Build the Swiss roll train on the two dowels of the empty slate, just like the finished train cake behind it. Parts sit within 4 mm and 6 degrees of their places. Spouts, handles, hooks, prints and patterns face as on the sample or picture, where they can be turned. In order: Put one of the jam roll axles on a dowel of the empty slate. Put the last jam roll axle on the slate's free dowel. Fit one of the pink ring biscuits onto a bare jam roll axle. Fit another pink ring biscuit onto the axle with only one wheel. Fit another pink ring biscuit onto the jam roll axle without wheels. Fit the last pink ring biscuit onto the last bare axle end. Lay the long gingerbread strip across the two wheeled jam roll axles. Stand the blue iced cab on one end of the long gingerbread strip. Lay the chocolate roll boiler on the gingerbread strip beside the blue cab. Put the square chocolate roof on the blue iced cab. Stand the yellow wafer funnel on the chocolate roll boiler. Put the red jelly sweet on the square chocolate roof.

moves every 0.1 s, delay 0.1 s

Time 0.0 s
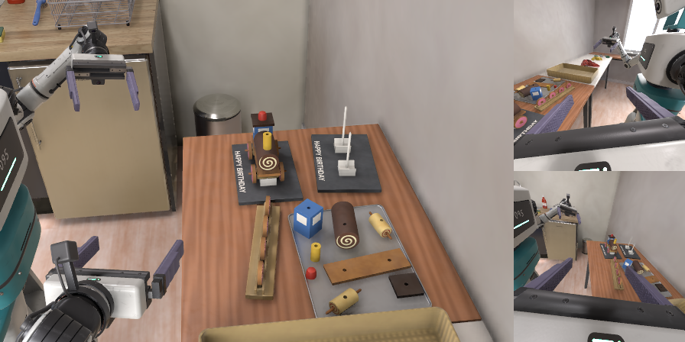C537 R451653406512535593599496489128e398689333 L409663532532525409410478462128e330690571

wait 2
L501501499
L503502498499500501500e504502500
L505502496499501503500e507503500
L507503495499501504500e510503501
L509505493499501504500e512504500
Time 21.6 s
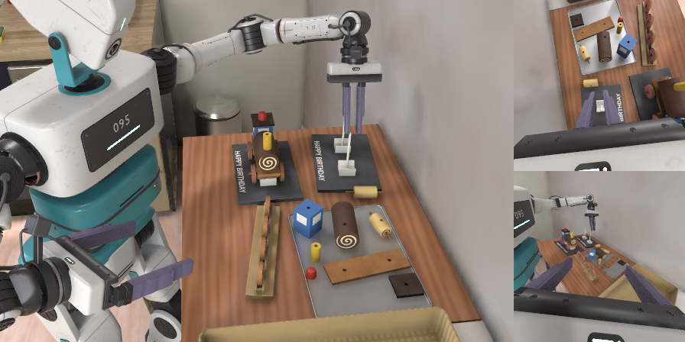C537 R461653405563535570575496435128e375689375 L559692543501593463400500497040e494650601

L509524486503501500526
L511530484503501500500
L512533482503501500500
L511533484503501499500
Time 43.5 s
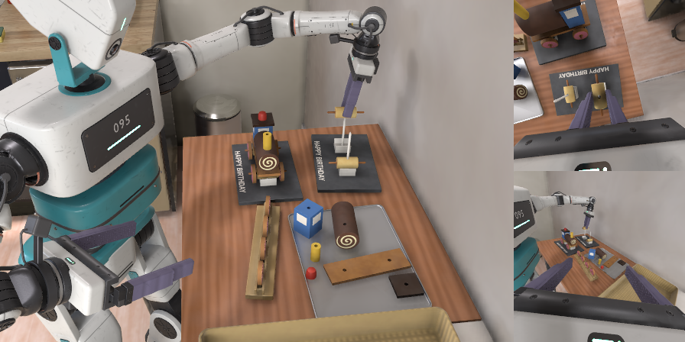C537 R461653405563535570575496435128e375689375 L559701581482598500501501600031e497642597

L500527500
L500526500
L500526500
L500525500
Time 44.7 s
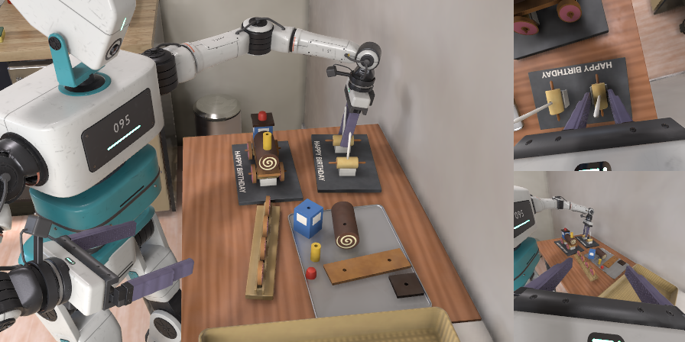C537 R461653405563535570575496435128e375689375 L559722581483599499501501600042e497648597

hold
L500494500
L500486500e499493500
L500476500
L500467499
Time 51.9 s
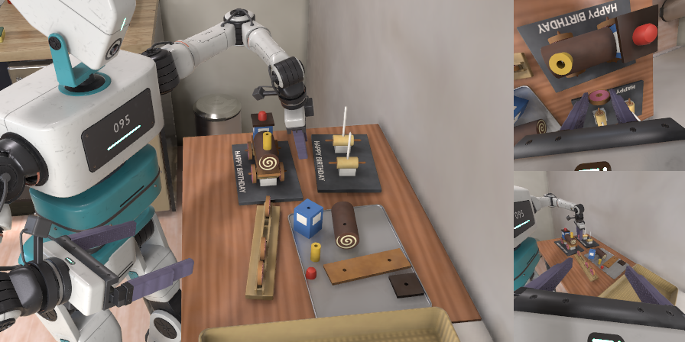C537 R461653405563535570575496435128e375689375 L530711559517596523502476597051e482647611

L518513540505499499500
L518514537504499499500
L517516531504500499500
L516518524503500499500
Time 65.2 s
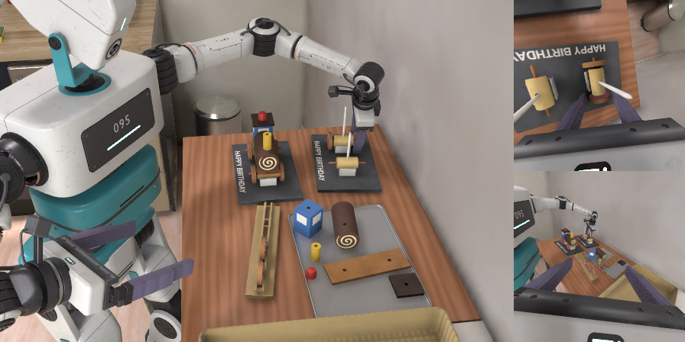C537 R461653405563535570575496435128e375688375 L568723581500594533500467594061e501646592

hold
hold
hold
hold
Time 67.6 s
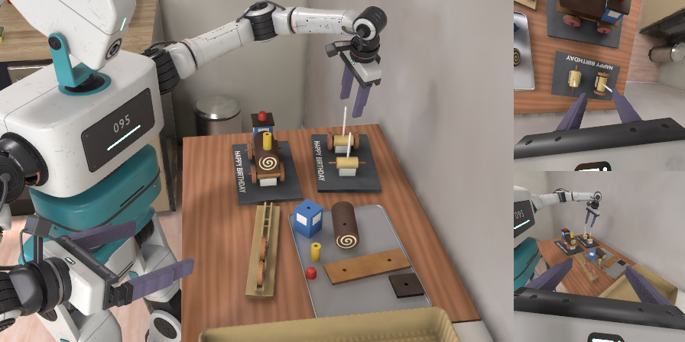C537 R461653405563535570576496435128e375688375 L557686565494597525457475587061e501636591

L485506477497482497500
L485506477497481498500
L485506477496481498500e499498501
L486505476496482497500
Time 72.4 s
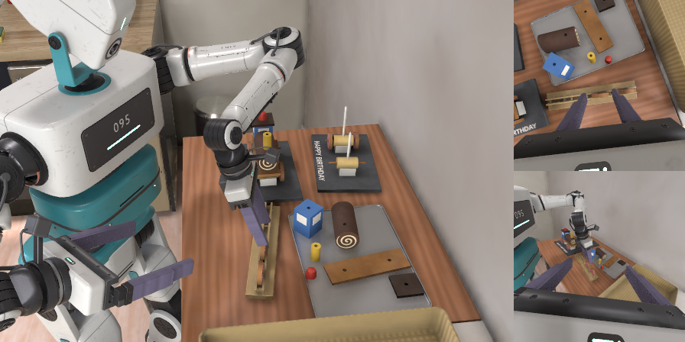C537 R461653405563535570575496435128e375688375 L501710472529596498492500400061e513631541

hold
hold
hold
L500505500
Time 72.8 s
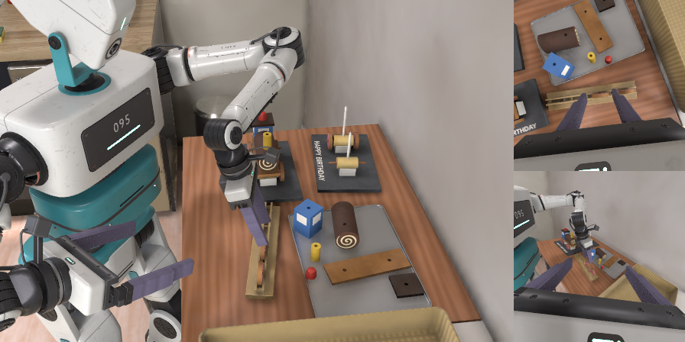C537 R461653405563535570575496435128e375688375 L501710472529596498492500400061e513631541

L500511500
L500517500
L499521500
L500521499
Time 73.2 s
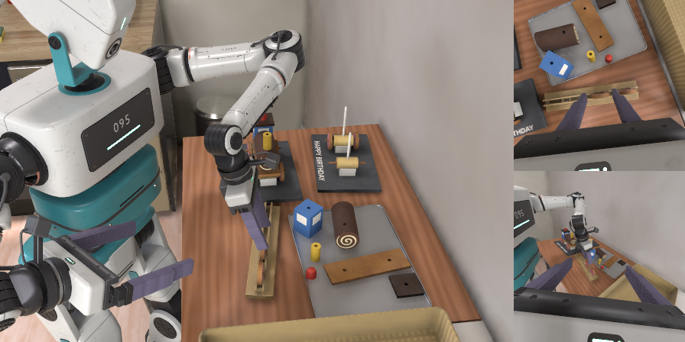C537 R461653405563535570575496435128e375688375 L501715472529596498492500400061e514635539

L500519500
L500514500
L500510500
hold
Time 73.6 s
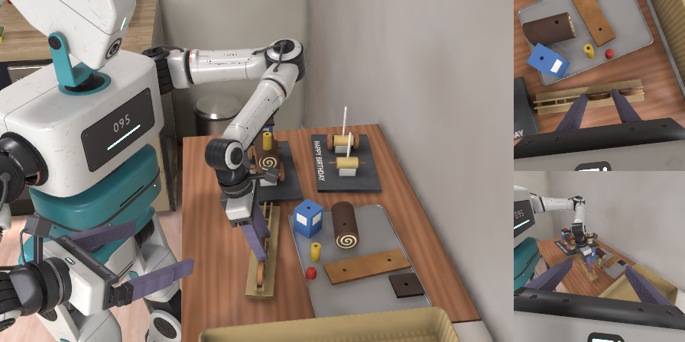C537 R461653405563535570575496435128e375688375 L501723472529596498492500400061e515639539

L500501500
hold
L500500500500499501488
hold
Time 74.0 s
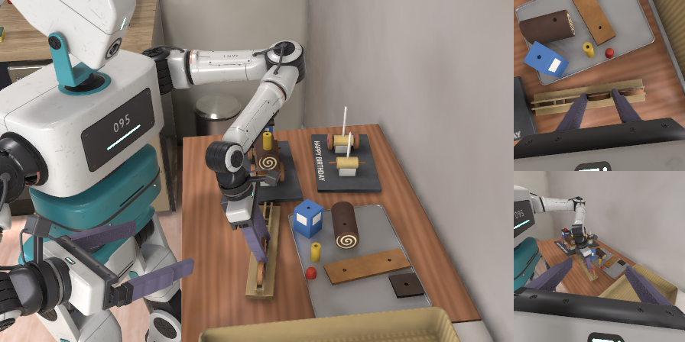C537 R461653405563535570575496435128e375688375 L501723472529596498492500400061e515639539

L500500500500500500500
hold
hold
hold
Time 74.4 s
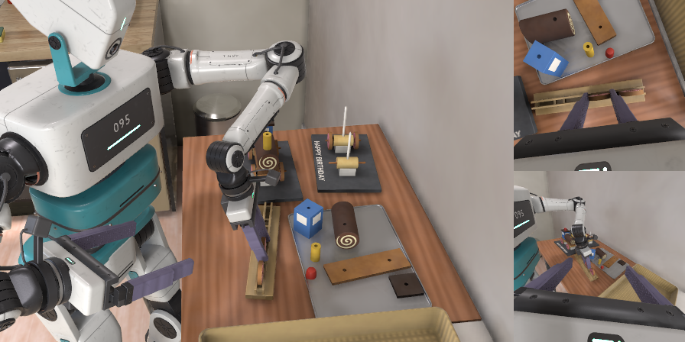C537 R461653405563535570575496435128e375688375 L501723472529596498492500400051e515639539

hold
hold
hold
hold
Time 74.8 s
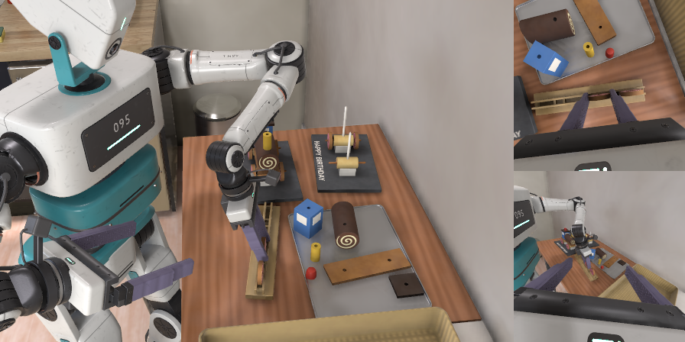C537 R461653405563535570575496435128e375688375 L501723472529596498492500400051e515639539

hold
hold
hold
hold
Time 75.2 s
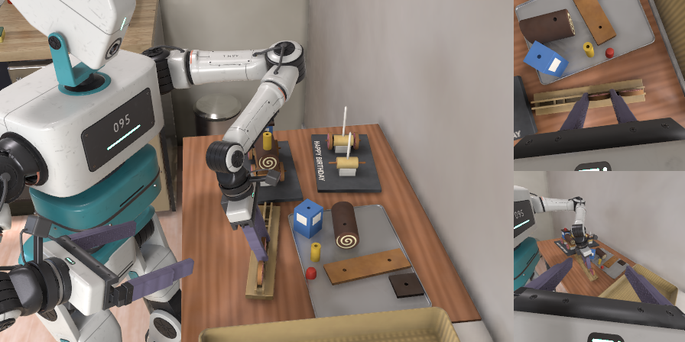C537 R461653405563535570575496435128e375688375 L501723472529596498492500400051e515639539

hold
hold
hold
hold
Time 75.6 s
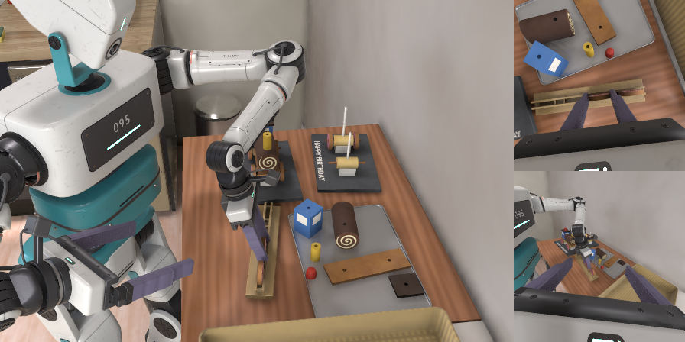C537 R461653405563535570575496435128e375688375 L501723472529596498492500400051e515639539

hold
hold
L500495500
L500489500
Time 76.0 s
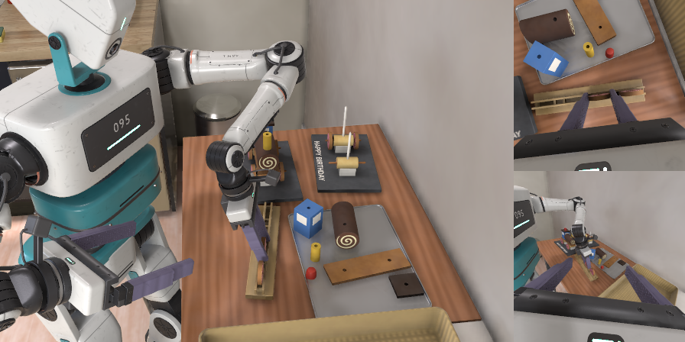C537 R461653405563535570575496435128e375688375 L501723472529596498492500400051e515639539

L500482501
L502477504
L507473514501500500500e498482518
L512472525502499500500
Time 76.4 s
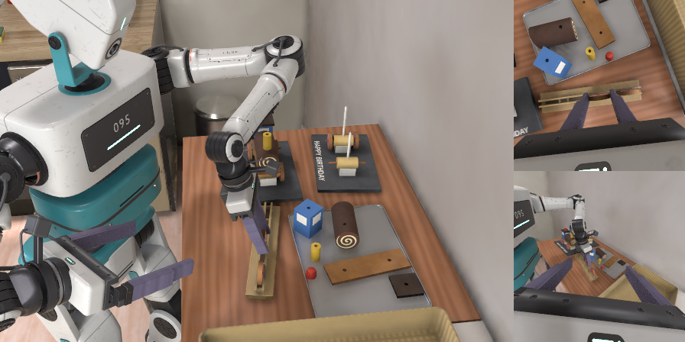C537 R461653405563535570575496435128e375689375 L502715474529596498492500400051e514633543

L517478536502499500500
L521487545503499500500
L522496549503499500500
L523501549504499500500
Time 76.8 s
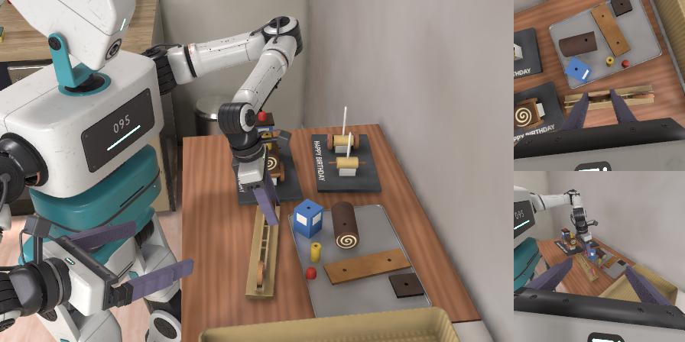C537 R461653405563535570576496435128e375689375 L510707490529596501494503400051e512632564

L523505549504498499500e487505547
L523507549504498499500
L523507548503499499500
L522507548503499500500
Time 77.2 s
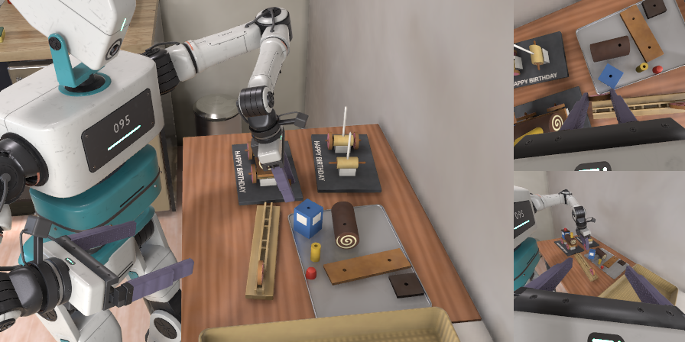C537 R461653405563535570576496435128e375689375 L520709512529595506496508400051e505636584

L521508547504498500500
L522508545504498499500
L522508543503499499500
L521509542503499500500
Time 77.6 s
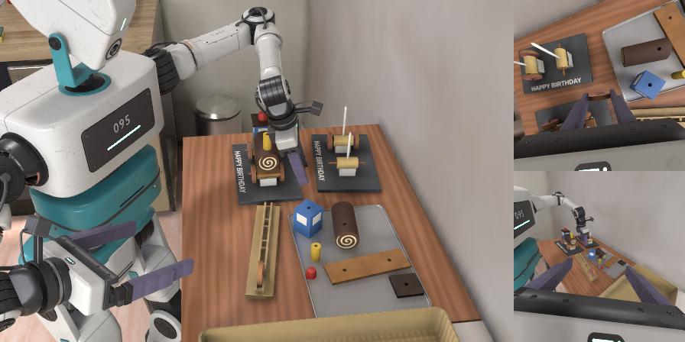C537 R461653405563535570576496435128e375689375 L529712532529595511498512401051e494642600

L520511540503499500500
L520512537503499499500
L518515531
L517517524502499500500
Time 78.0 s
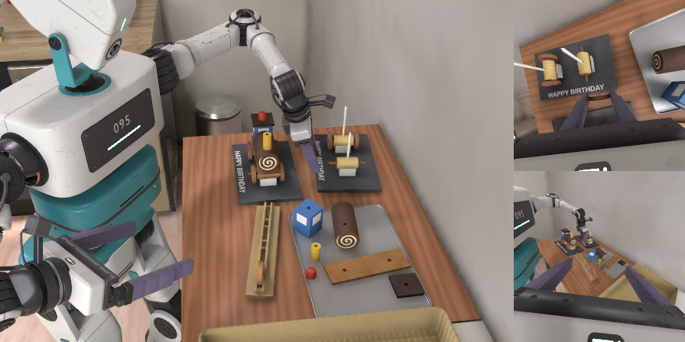C537 R461653405563535570575496435128e375689375 L538717549529594515499516401051e487646607

L514514514
L510509505
L506505500500500499500
hold
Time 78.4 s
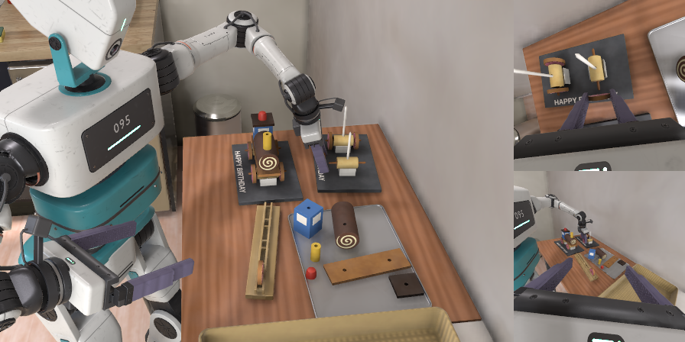C537 R461653405563535570575496435128e375689375 L543723554529594517499517402051e487647607

L501500500
hold
hold
hold
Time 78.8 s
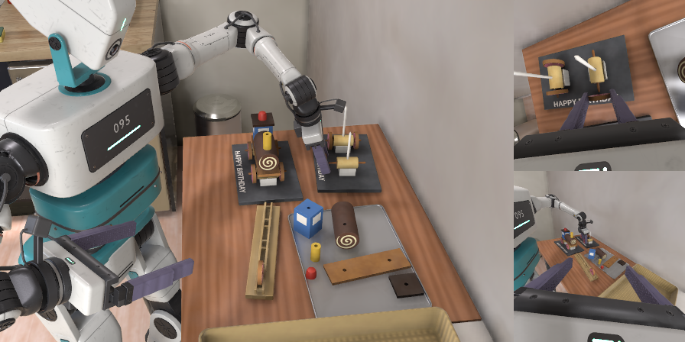C537 R461653405563535570575496435128e375689375 L543723554529594516500517402051e487647607

hold
hold
hold
hold
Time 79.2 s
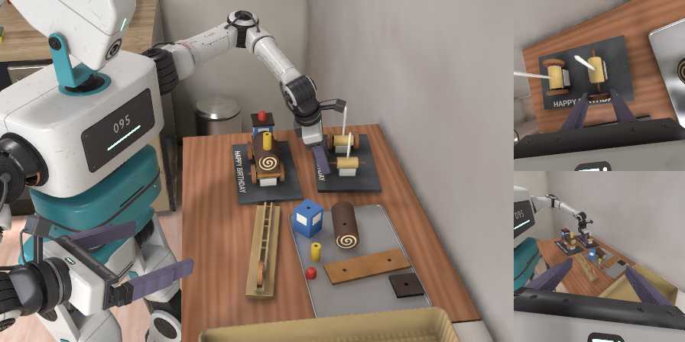C537 R461653405563535570575496435128e375689375 L543723554529594516500517402051e487647607

hold
hold
L503499499
L506499499500499500500
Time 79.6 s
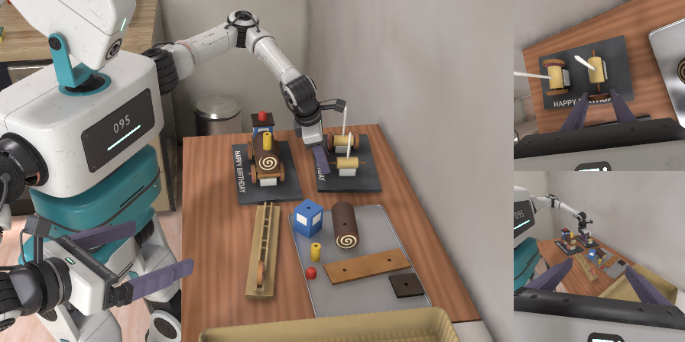C537 R461653405563535570575496435128e375689375 L544723554529594516500517402051e487647607

L507499499e504495495
L507500500
L508500500
L508500500
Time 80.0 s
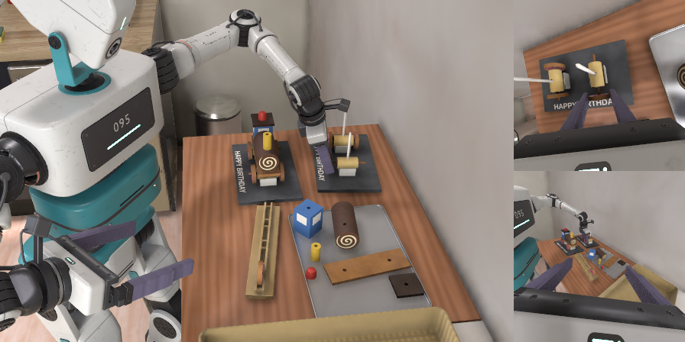C537 R461653405563535570575496435128e375688376 L547723554529594517500517402051e489645605

L508500500
L506501500500500500510
hold
L501500500
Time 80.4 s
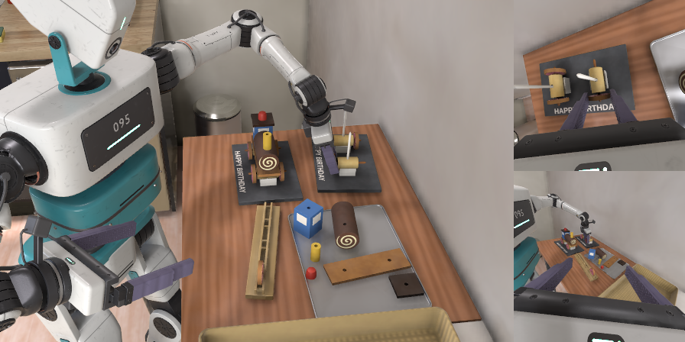C537 R461653405563535570575496435128e375688376 L550723554529594517500517402051e490645604

hold
hold
hold
hold
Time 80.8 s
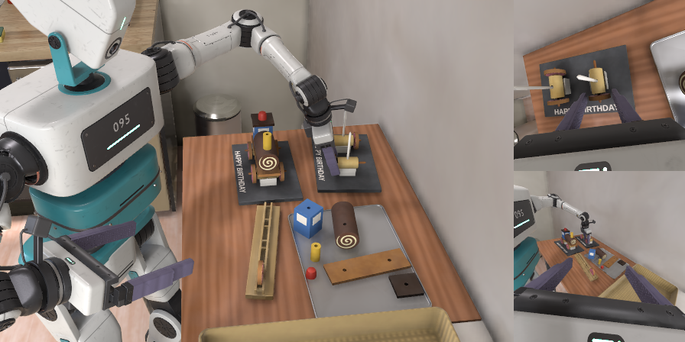C537 R461653405563535570575496435128e375688376 L550723554529594517500517402061e490645604

hold
hold
hold
hold
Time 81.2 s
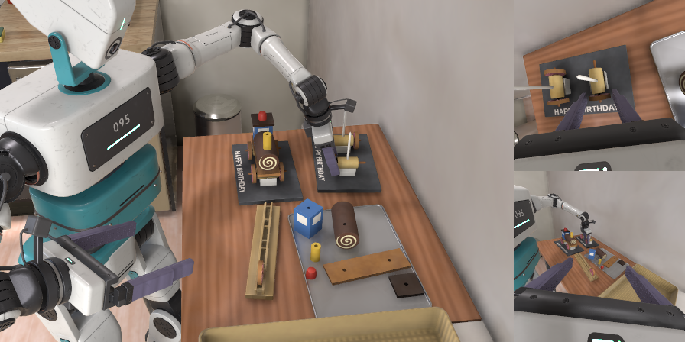C537 R461653405563535570575496435128e375688375 L550723554529594517500517402061e490645604

hold
hold
hold
hold
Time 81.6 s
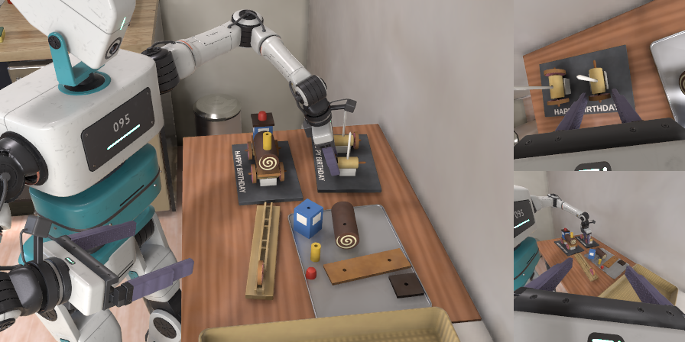C537 R461653405563535570575496435128e375688375 L550723554529594517500517402061e490645604

hold
hold
L500495500
L500489499
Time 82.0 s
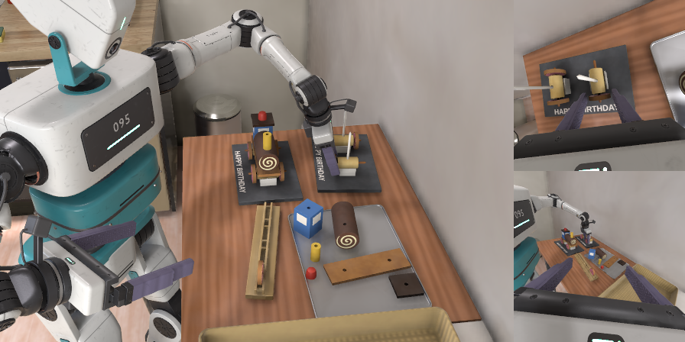C537 R461653405563535570575496435128e375688376 L550723554529594517500517402061e490645605

L497482494
L493477488499500500500
L488477475499501500500
L482481463498501500500
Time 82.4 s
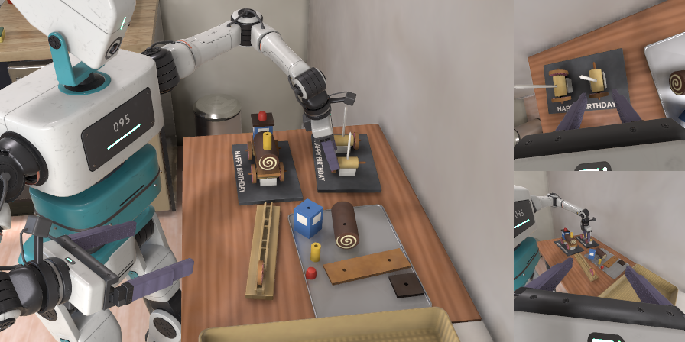C537 R461653405563535570575496435128e375688375 L548714550529594516500516401061e491643603

L478485456498501500500e518486479
L477489454498501500500
L476492453498501500500
L476496453497501500500
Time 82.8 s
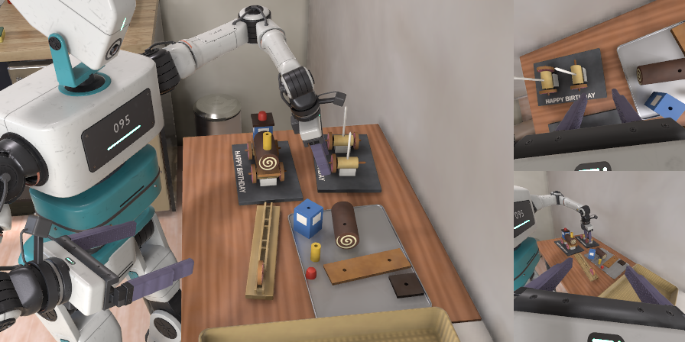C537 R461653405563535570576496435128e375688375 L538708531530595513499514401061e500638593

L476497452497501500500
L476497452497502500500e519488462
L476496452497502499500e517487459
L476496453497501500500
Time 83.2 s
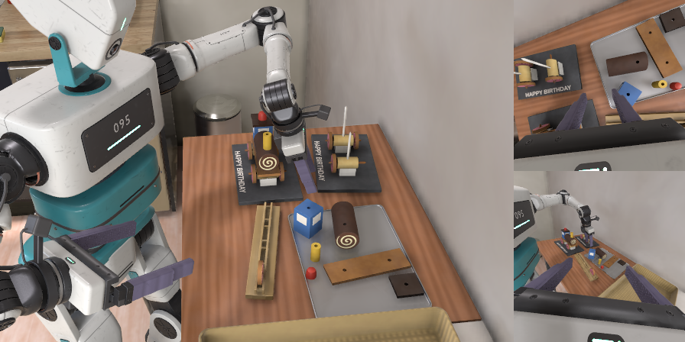C537 R461653405563535570575496435128e375688375 L528707510531595509497510401061e508633576

L476497452497501500500
L476497452497501500500
L476497453497502500500
L477497454497502500500e503493455
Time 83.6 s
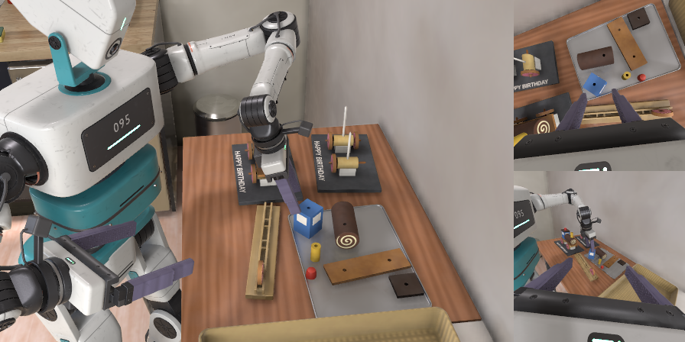C537 R461653405563535570575496435128e375688375 L517705489532595505496506400061e513630556

L478498456497501500500e500493456
L479498457497501499500
L479501458
L480503460498501500500
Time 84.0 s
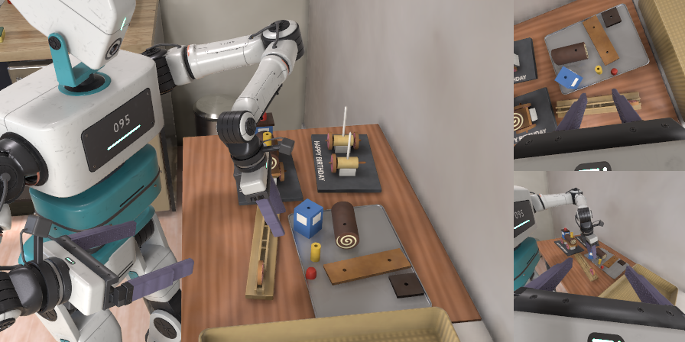C537 R461653405563535570575496435128e375688375 L508704470533594501494503400061e512628536

L482506465497501500500
L485510471
L490512480498501500500
L496510490
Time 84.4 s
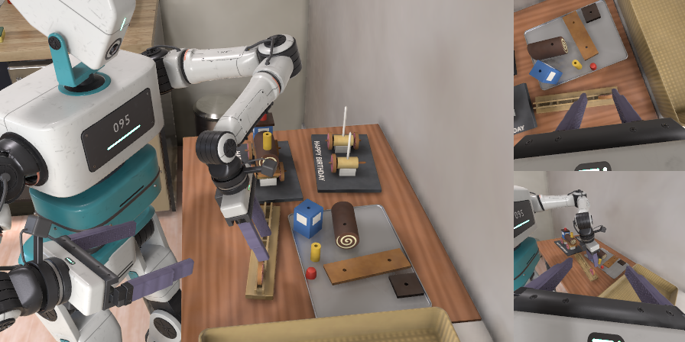C537 R461653405563535570575496435128e375688375 L500708455533594498493501400061e510631523

L499506497
hold
hold
L500500500
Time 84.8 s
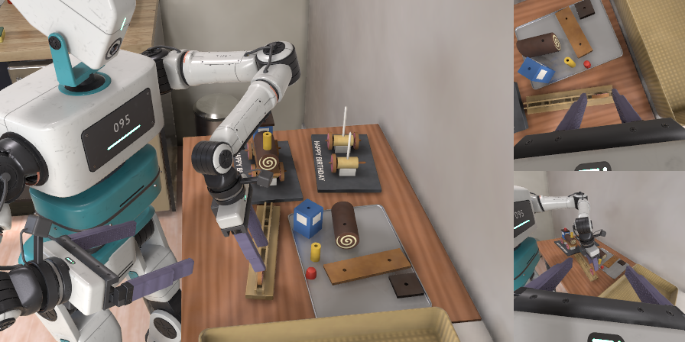C537 R461653405563535570575496435128e375688375 L500710454533594498492500400061e510632522

hold
hold
hold
hold
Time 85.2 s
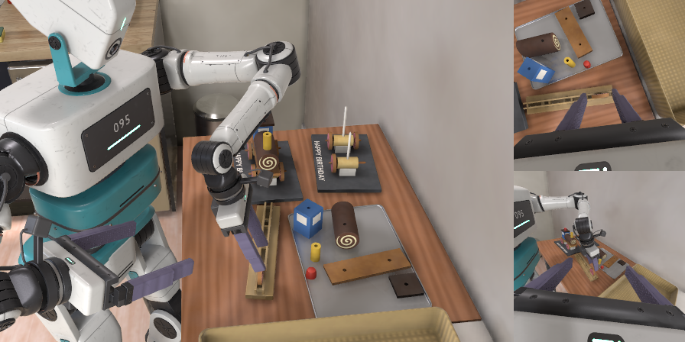C537 R461653405563535570575496435128e375688375 L500710454533594497492500400061e510632522

hold
hold
hold
hold
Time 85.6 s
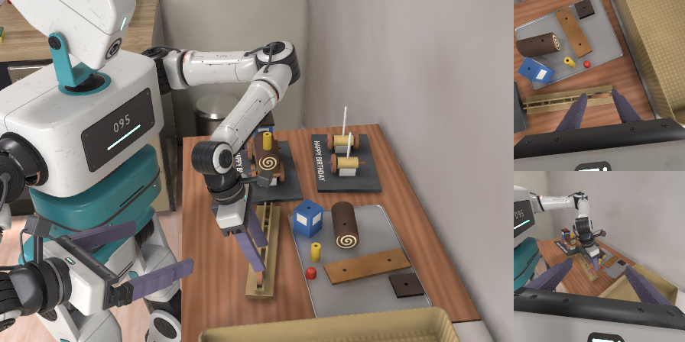C537 R461653405563535570575496435128e375688375 L500710454533594497492500400061e510632522

hold
hold
hold
hold
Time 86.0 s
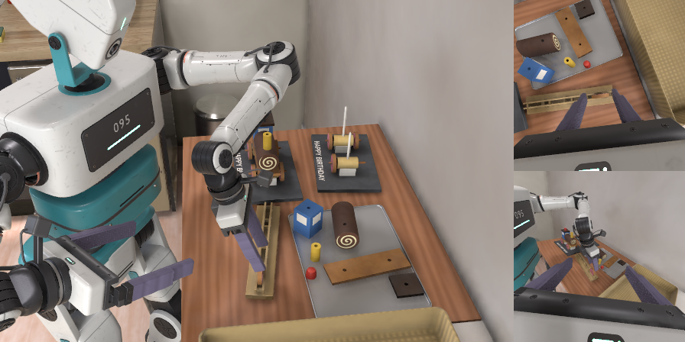C537 R461653405563535570575496435128e375688375 L500710454533594497492500400061e510632522

hold
hold
hold
hold
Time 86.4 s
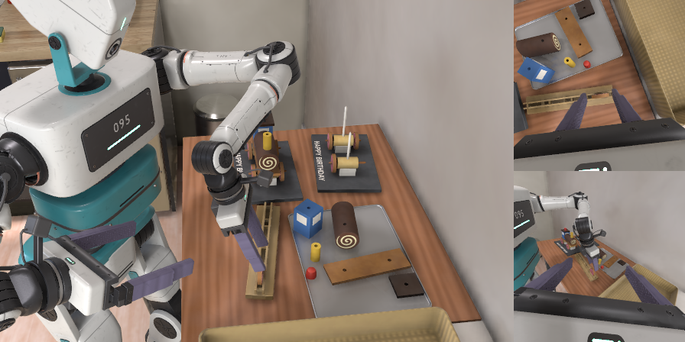C537 R461653405563535570575496435128e375688375 L500710454533594497492500400061e510632522

hold
hold
hold
hold
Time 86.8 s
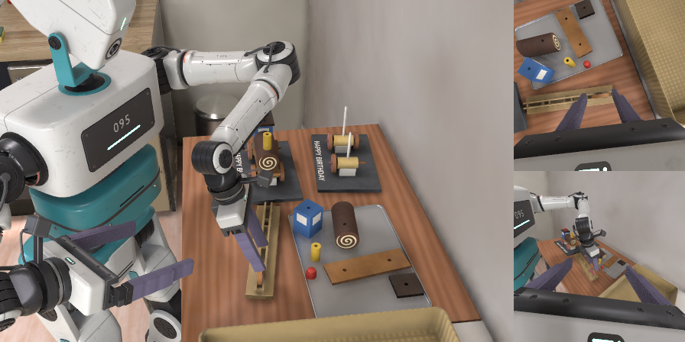C537 R461653405563535570575496435128e375688375 L500710454533594497492500400061e510632522

hold
hold
hold
hold
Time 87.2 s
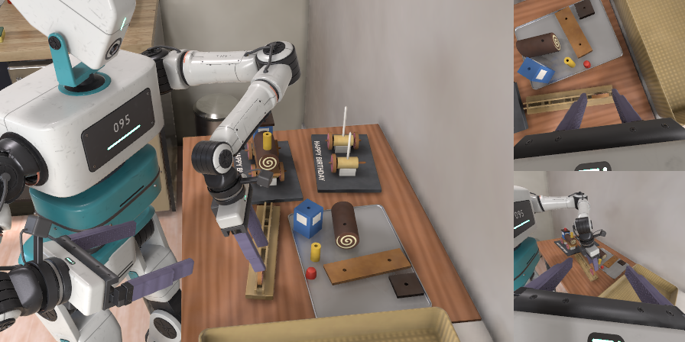C537 R461653405563535570575496435128e375688375 L500710454533594497492500400061e510632522

hold
hold
hold
hold
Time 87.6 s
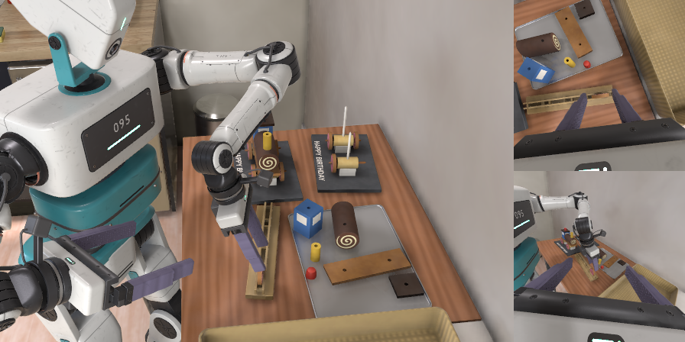C537 R461653405563535570575496435128e375688375 L500710454533594497492500400061e510632522

hold
hold
hold
hold
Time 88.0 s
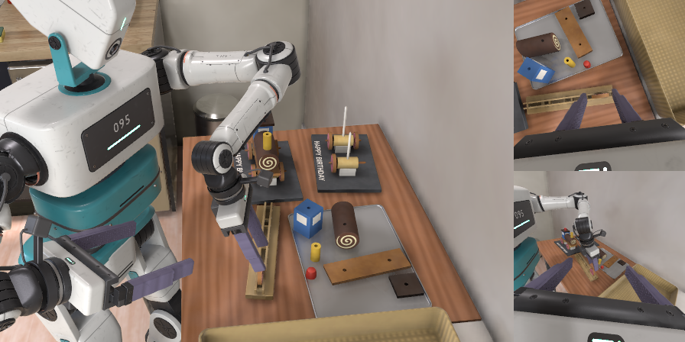C537 R461653405563535570575496435128e375688375 L500710454533594497492500400061e510632522

hold
L500505500500500499500
L499510500
L499516500
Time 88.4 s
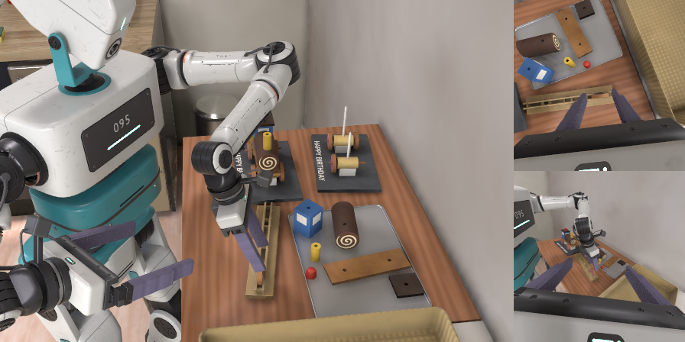C537 R461653405563535570575496435128e375688375 L500711454534594497492500400061e510633522

L500521500
L500522500
L500519500
L500514500e499505496
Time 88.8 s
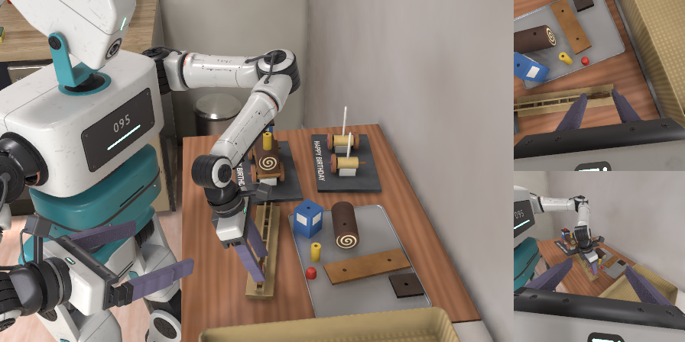C537 R461653405563535570575496435128e375688375 L500720454534594497492500400061e510638520

L500509500e499502497
L500505500
hold
hold
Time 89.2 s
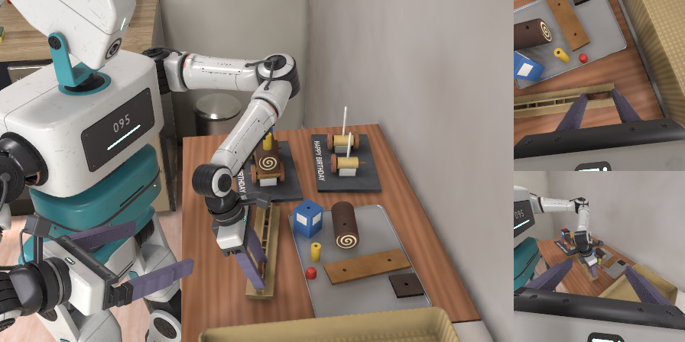C537 R461653405563535570575496435128e375688375 L500723454534594497492500400061e510639520

L500500500500500500488
hold
hold
hold
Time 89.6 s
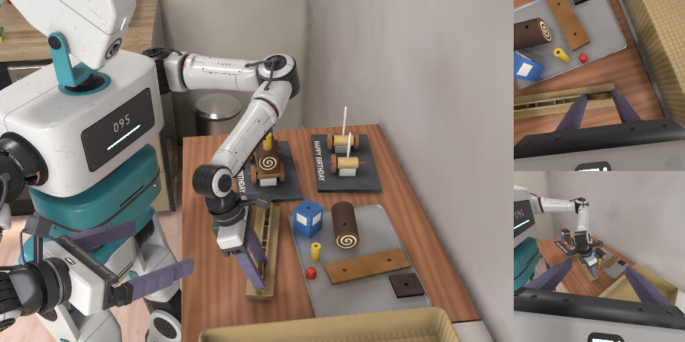C537 R461653405563535570575496435128e375688375 L500723454534594497492500400051e510639520

hold
hold
hold
hold
